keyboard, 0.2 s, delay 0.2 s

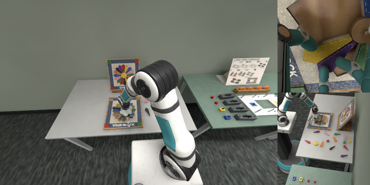R -103 766 388, -1 100 1, 85 1 53, 41, tips 0 -28 133, 109 -35 133, 16 22 133, -17 24 133, -110 -36 132. Base. Camera 797, 0 75 66, 100 0 0

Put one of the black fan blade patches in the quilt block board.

> d23 r15 w7 e2 x1 index 2 0 -2
